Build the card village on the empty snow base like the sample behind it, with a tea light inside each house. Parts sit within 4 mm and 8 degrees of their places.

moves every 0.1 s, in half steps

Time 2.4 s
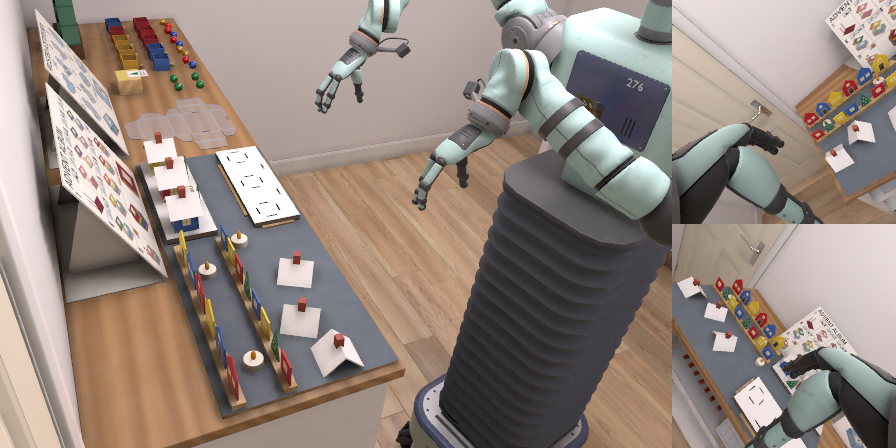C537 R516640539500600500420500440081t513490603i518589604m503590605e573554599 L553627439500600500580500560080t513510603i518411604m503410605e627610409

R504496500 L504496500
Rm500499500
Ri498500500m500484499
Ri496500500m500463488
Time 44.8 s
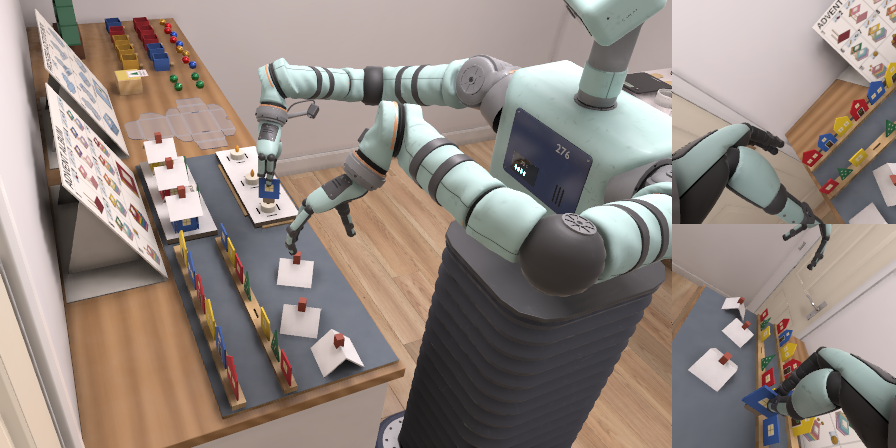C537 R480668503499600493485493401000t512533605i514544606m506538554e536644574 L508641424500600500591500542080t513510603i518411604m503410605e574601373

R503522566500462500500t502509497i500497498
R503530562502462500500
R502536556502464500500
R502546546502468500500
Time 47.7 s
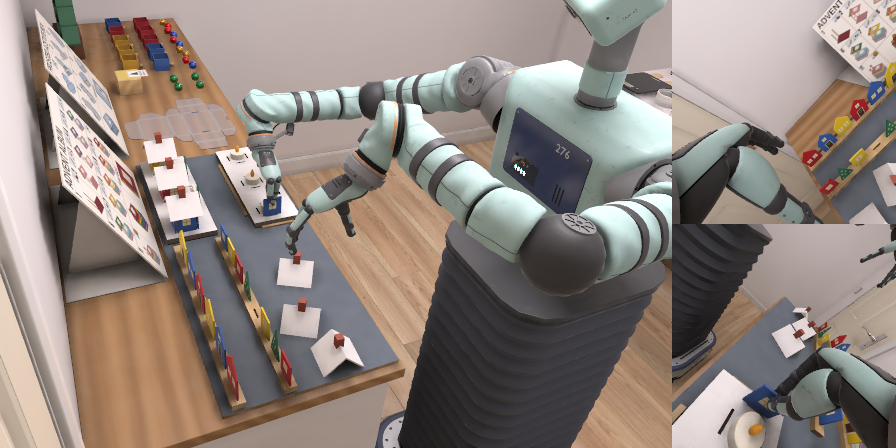C537 R480695522502600496530495405000t513533605i514544606m506538554e538652571 L508642424500600500591500542080t513510603i518411604m503410605e574601373

hold
hold
Rt501507498i500498499
Rt500502500i500499500
Rt500499500i500501500
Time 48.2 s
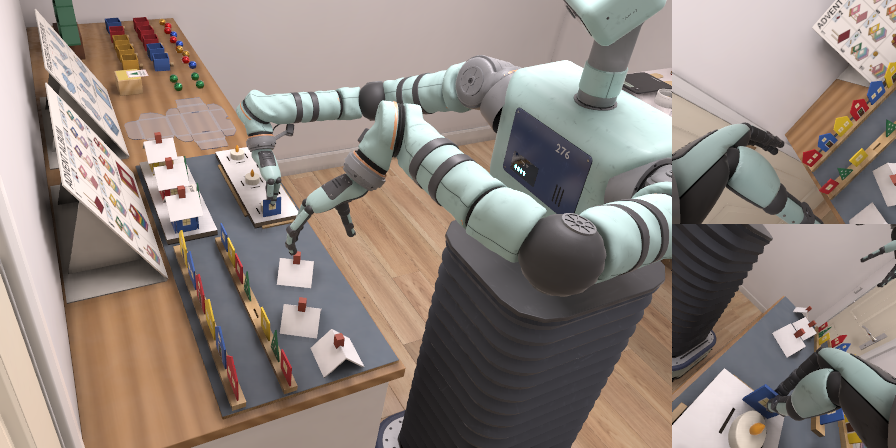C537 R480695522502600496530495405000t513532605i514544606m506538554e538652571 L508642424500600500591500542080t513510603i518411604m503410605e574601373

Rt500499500i500502501
Rt500498499
Rt500498499i499503500
Rt500495500i499507500m500500502
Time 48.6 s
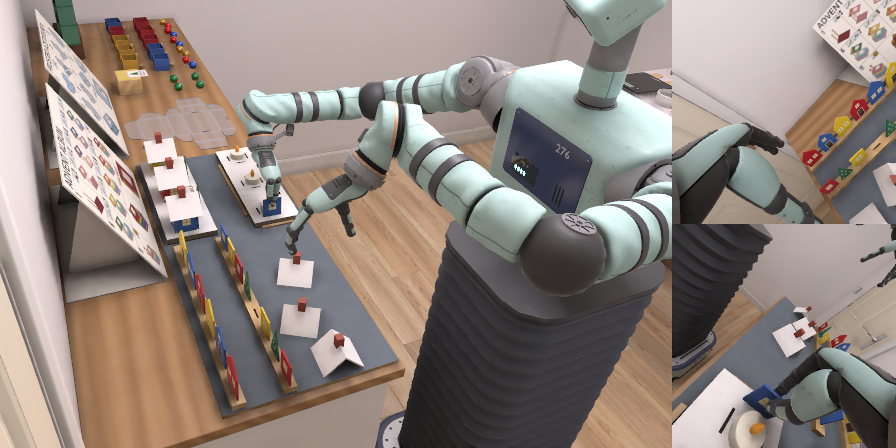C537 R480695522502600496530495405000t512530605i514546606m506538554e538652571 L508642424500600500591500542080t513510603i518411604m503410605e574601373

Rt500495500i499508500m500499504
Ri499506500m500498504
Rm500500502
Rt500500499m500500502
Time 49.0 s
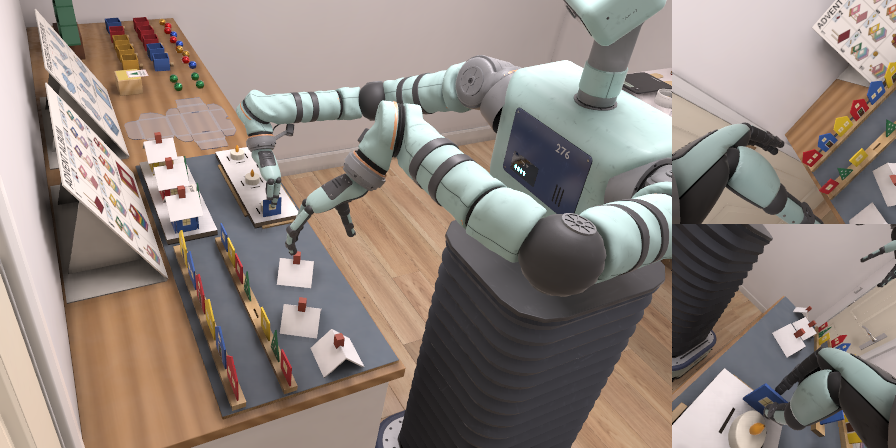C537 R480695522502600496530495405007t512525605i513553606m506536558e538652571 L508642424500600500591500542080t513510603i518411604m503410605e574601373

hold
R504494498m500500502
R504482498m500500502
R502468498500502500500
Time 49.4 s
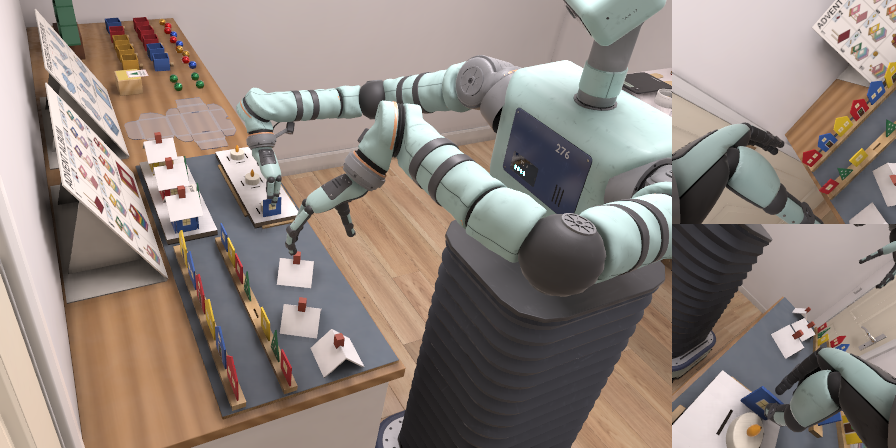C537 R481693522502600496530495405006t512526604i513553606m506537560e538652571 L508642424500600500591500542080t513510603i518411604m503410605e574601373

R500452498500508500500m500500502e498486508
R500444496500514500500
R498448490500524500500
R495456486500532500500
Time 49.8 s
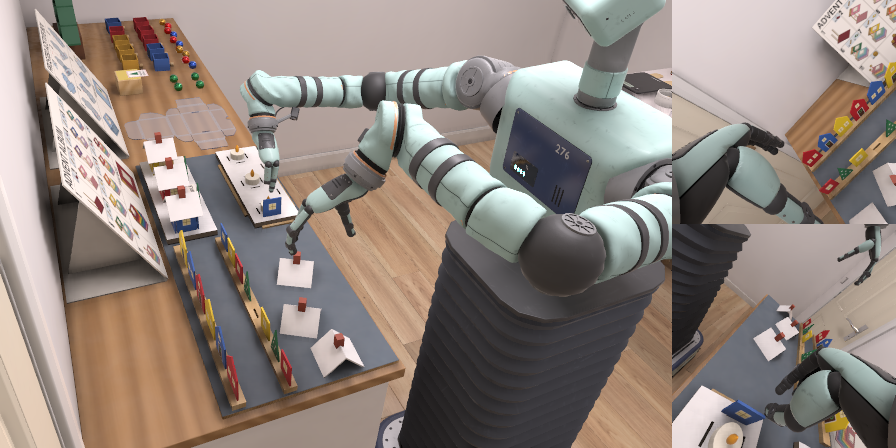C537 R479683521501600496516496401006t512526604i513553606m506537562e538648574 L508641424500600500591500542080t513510603i518411604m503410605e574602373

R491466484498534500500
R487470479498536502500
R483474475498536502500
R481478473498536500500
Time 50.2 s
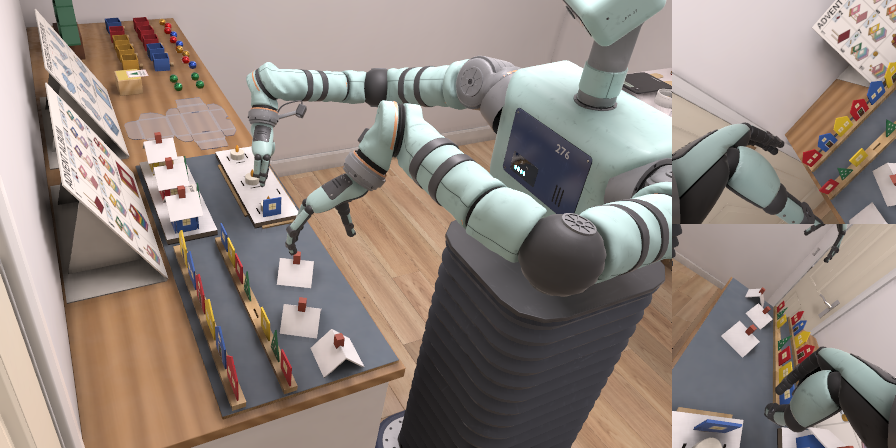C537 R476678517499600495492495400006t512526604i513553606m506537562e539646576 L508641424500600500591500542080t513510603i518411604m503410605e574602373

R481482471500536500500
R481486469500536500500
R481490469498536502500
R481492469498534502500
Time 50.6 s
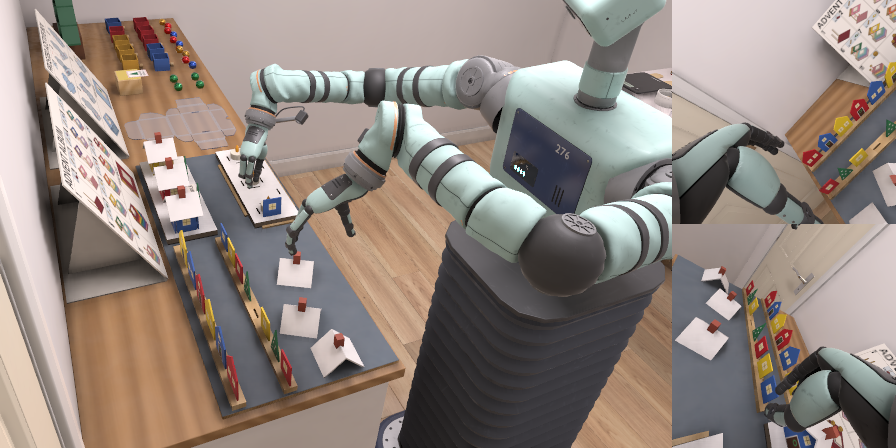C537 R471675510498600495462494408006t512526604i513553606m506537562e538646575 L508642423500600500591500542080t513510603i518411604m503410605e574602373

R481494469500536502500
R481498469500536502500e489510482
R481502469498536500500e487514477
R479504471500536500500e487510477
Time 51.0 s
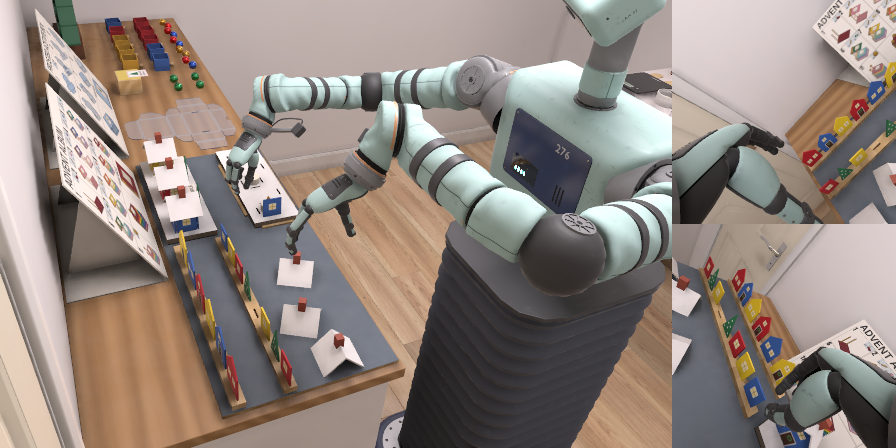C537 R466676503497600495438494422006t512526604i513553606m506537562e535647571 L508642424500600500591500542080t513510603i518411604m503410605e574602373

R481506471500536502500e487512475
R483508471500536502500
R483514471500536502500
R485518475500536502500
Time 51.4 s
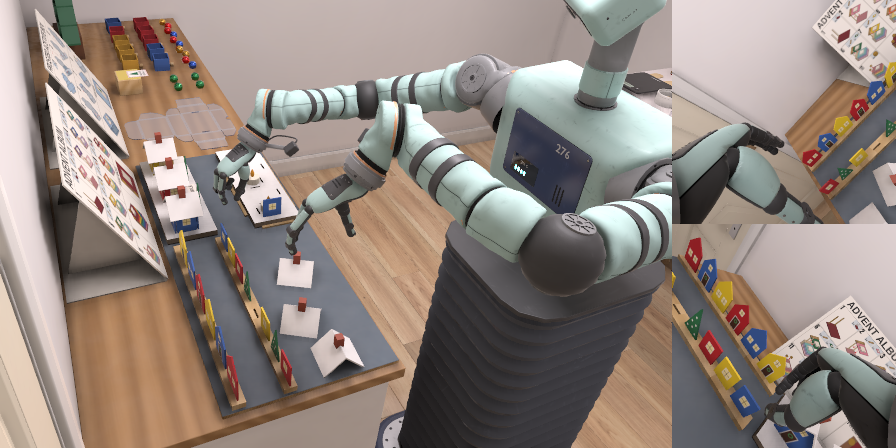C537 R461679497495600496419494442006t512526604i513553606m506537562e532650566 L508642424500600500591500542080t513510603i518411604m503410605e574601373

R487522477498536502500
R491526482498534502500
R495532486500532502500
R496536490500528502500
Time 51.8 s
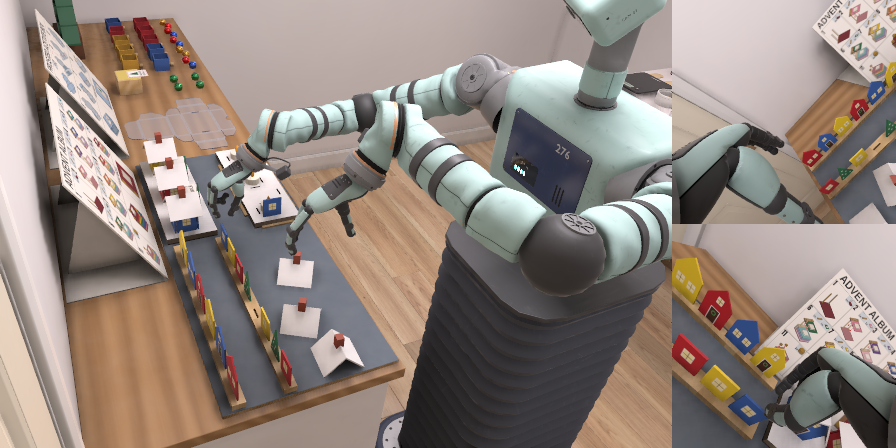C537 R458686494493600497407493464006t512526604i513553606m506537562e531655560 L508642423500600500591500542080t513510603i518411604m503410605e574601373

R500544494502518500500
R502544498502508500500
R502534500
R502522500
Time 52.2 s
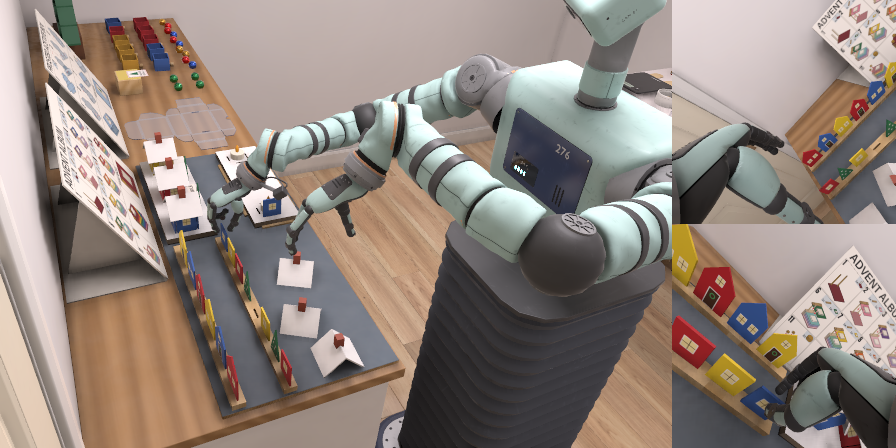C537 R458695493493600498405493469006t512526604i513553606m506537562e533660557 L508642423500600500591500542080t513510603i518411604m503410605e574601373

R504510498
hold
hold
Rt500499500i500498499
Rt500503501i501493500
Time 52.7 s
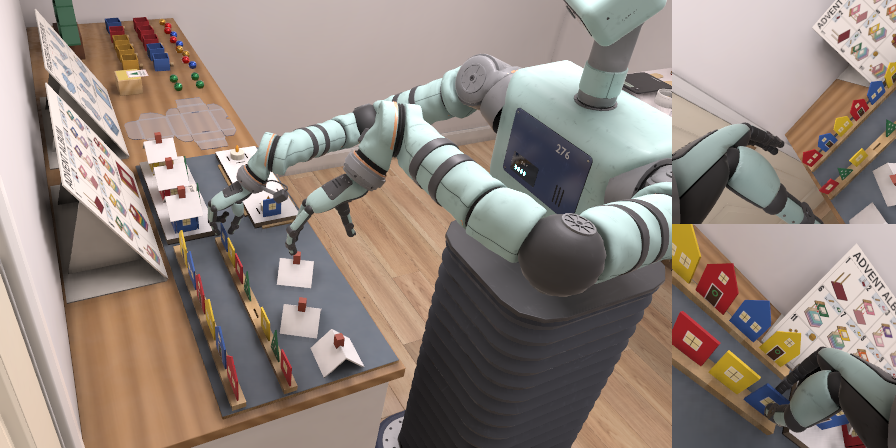C537 R458696493493600498405493469006t512526604i513553606m506537562e533660556 L508642423500600500591500542080t513510603i518411604m503410605e574601373

Ri501494500
Rt500504500i501494500
Rt500506500i501493499
Rt500506500
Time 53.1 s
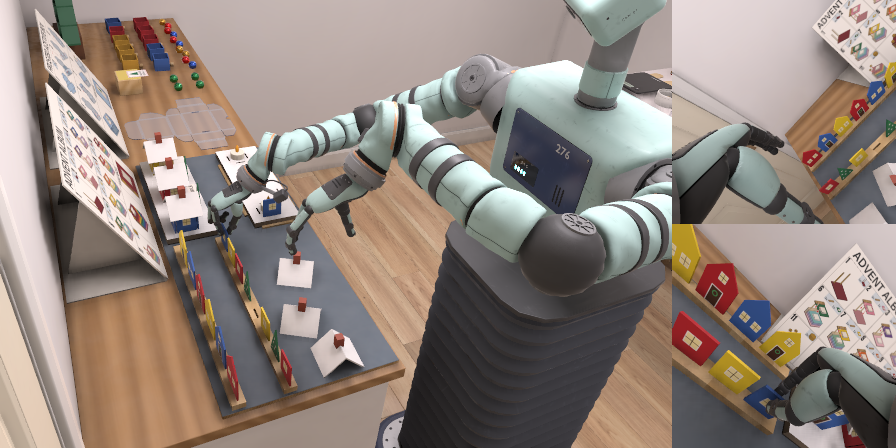C537 R458696493493600498405493469000t512531605i514544606m506537562e533660556 L508642424500600500591500542080t513510603i518411604m503410605e574601373

Rt500505500
R502488500t501503499i501496499
R502476500t501506497i501492497m500500498
R502460500500498500500t501507497m500500497
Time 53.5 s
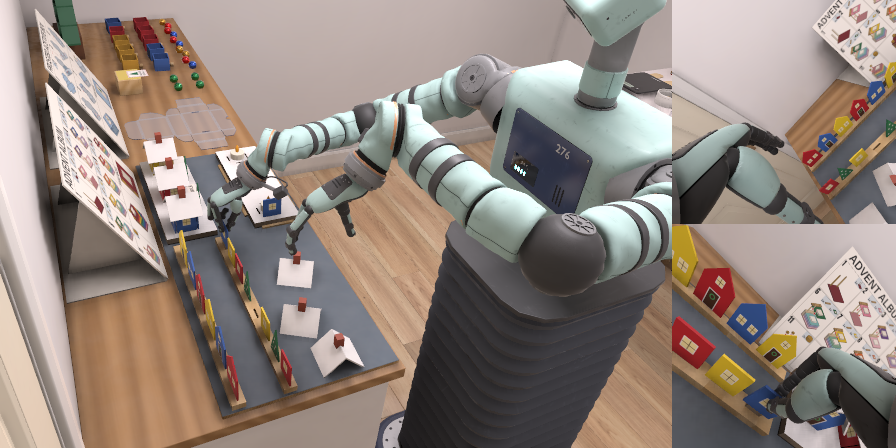C537 R458693493493600498405493469000t513531605i514543605m506537561e533660557 L508642424500600500591500542080t513510603i518411604m503410605e574601373

R504444502500492500500t501509497i501491497
R508442508500482500500i501492497m500500497
R509450514500472500500
R511460520500466500500m500500497
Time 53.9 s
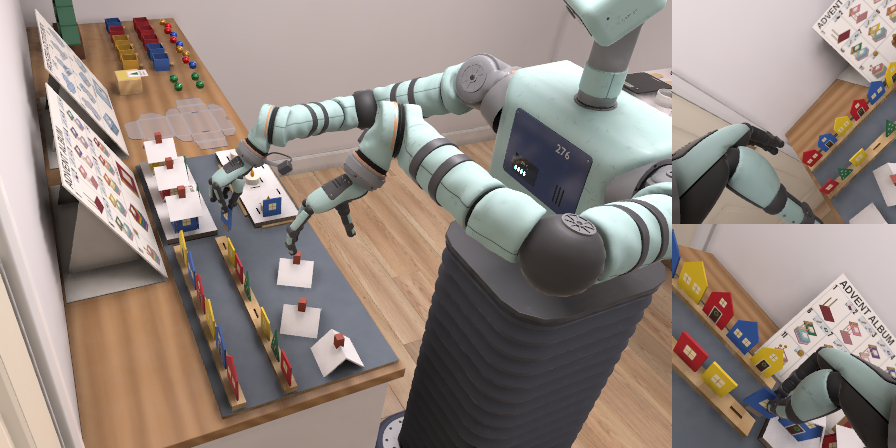C537 R459683495493600497410493457000t512531605i514541605m506537558e531654561 L508642423500600500591500542080t513510603i518411604m503410605e574601373

R513466525500464500500
R515470529500464500500
R517474533500464498500i501495498m500500498
R517478535500466498500
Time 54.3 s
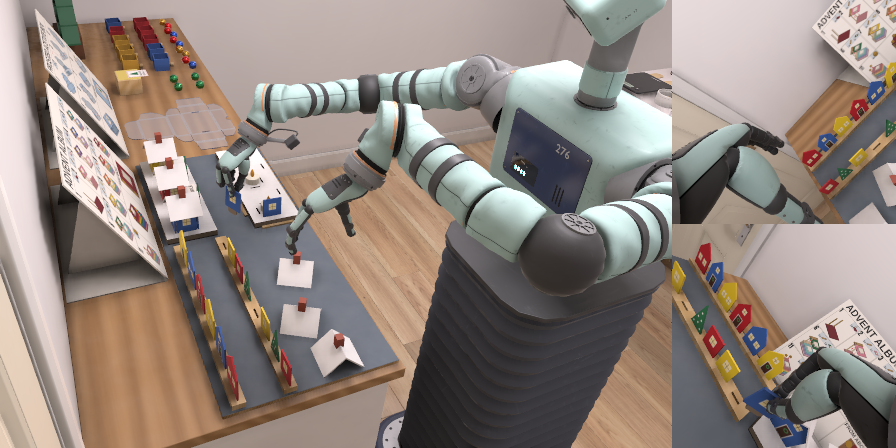C537 R462677503495600495427493432000t512531605i514541605m506537555e533647569 L508642424500600500591500542080t513510603i518411604m503410605e574601373

R516482537500466500500
R518486537500464500500
R518488539500464500500
R518492539500466500500
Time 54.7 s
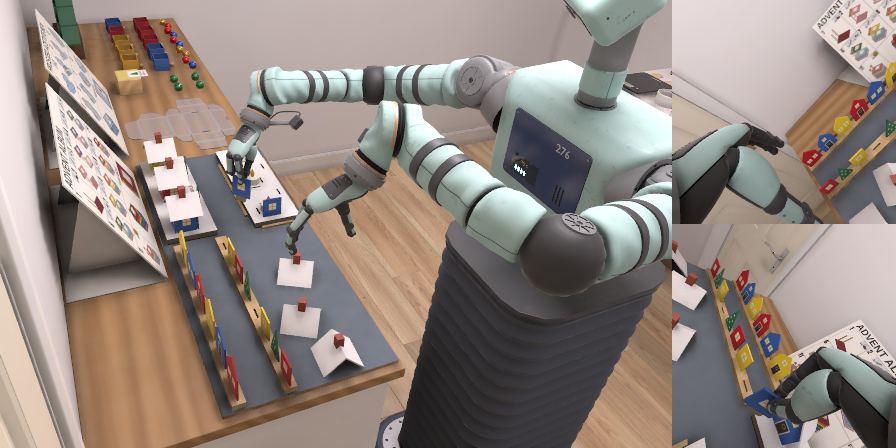C537 R465675510496600494445493417000t512531605i514541605m506537554e537644575 L508642424500600500591500542080t513510603i518411604m503410605e574601373

R518494539500464500500
R518498539500464498500
R518500537500464500500
R518502537500464500500
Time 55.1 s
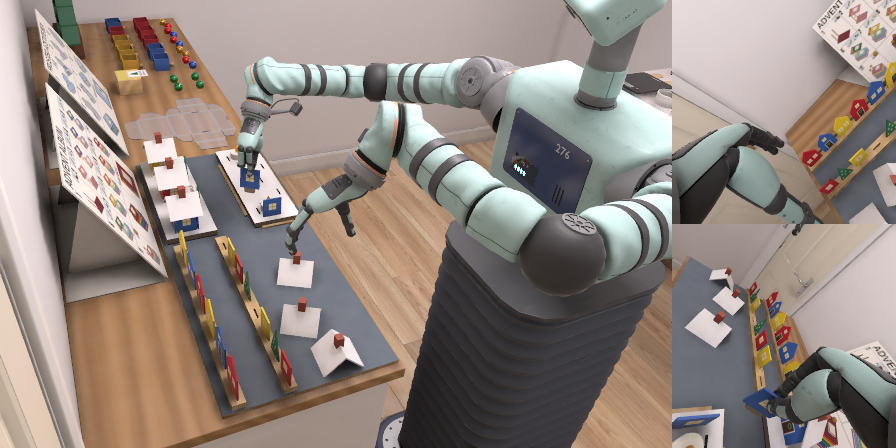C537 R468675519498600493470492405000t512531605i514541605m506537554e538643577 L508642424500600500591500542080t513510603i518411604m503410605e574601373

R518504537502466500500
R518506537502466500500
R518510537500464500500
R517514533500464500500
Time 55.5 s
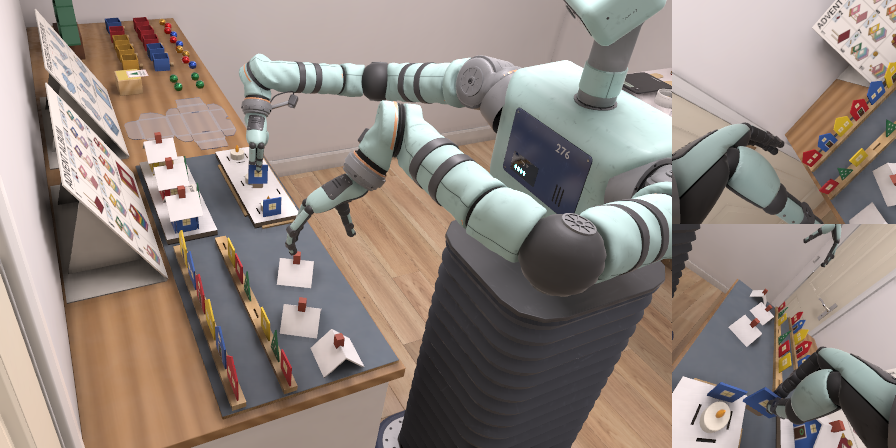C537 R472678528500600492500492400000t512531605i514541605m506537554e539643577 L508642424500600500591500542080t513510603i518411604m503410605e574601373

R515520531502466500500
R513524527502468500500
R511526520502470500500
R509528512502474500500
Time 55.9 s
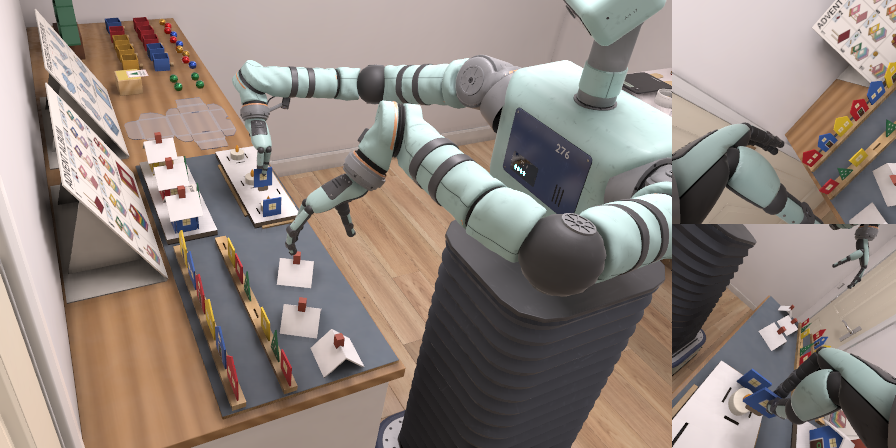C537 R475684534501600493523493403000t512531605i514541605m506537554e537644575 L508642424500600500591500542080t513510603i518411604m503410605e574602373

R508534508502482500500
R506530504502490500500
R506524502
R504514500500498500500
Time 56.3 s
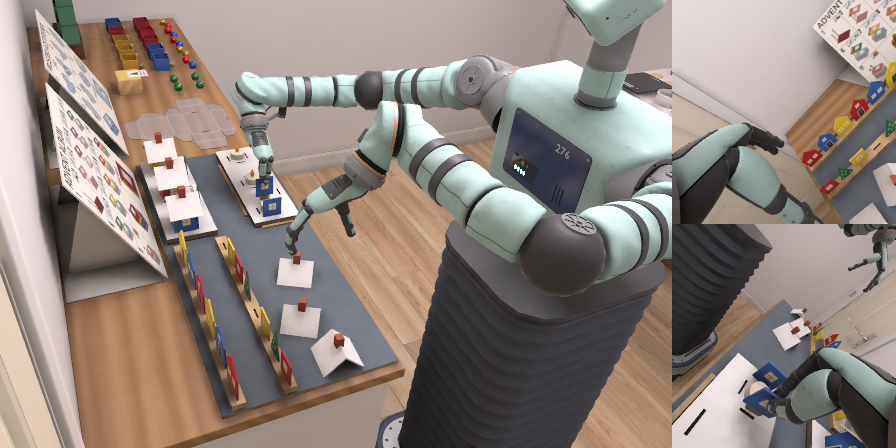C537 R475691535502600493530493405000t512531605i514541605m506537554e536646572 L508642424500600500591500542080t513510603i518411604m503410605e574601373

hold
hold
Rt502510497i500496499m500501500
R502496496506506502500
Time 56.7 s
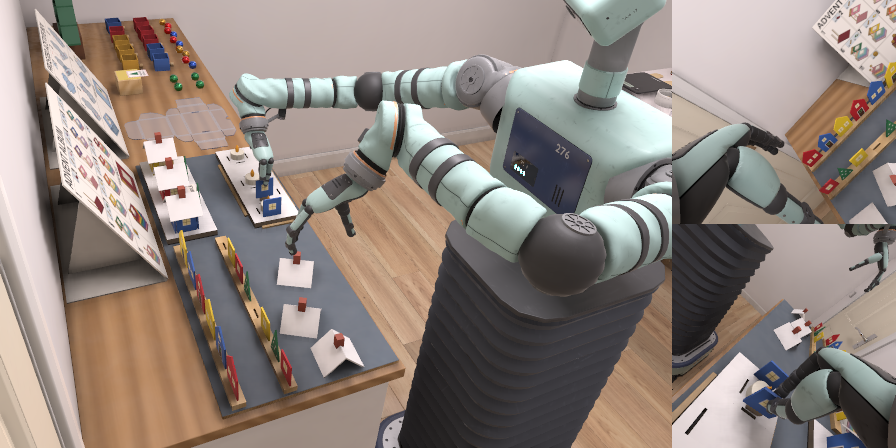C537 R475691535502600494530493405000t512531605i514542605m506537554e535647572 L508642424500600500591500542080t513510603i518411604m503410605e574601373

R504498494512512503500
R504500496512512503500
R504500498
R504500498
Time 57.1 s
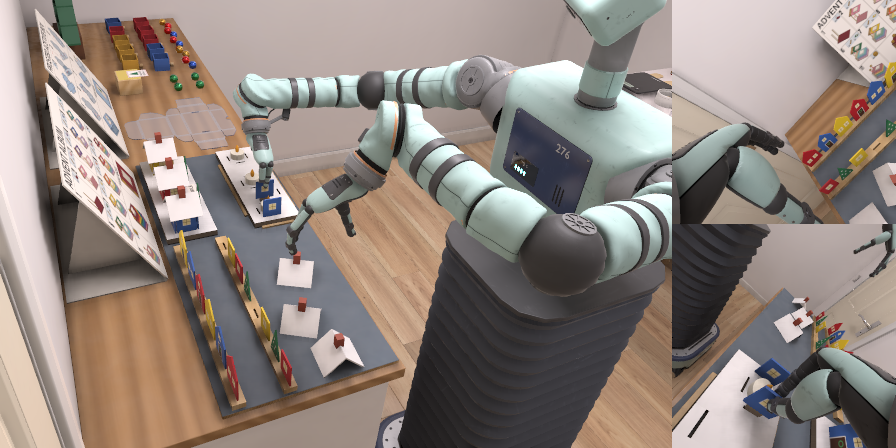C537 R475692534500600500524500403000t513532605i514543605m506538554e537647573 L508641424500600500591500542080t513510603i518411604m503410605e574601373

R502500498
R502504498
R502506498
R504506500
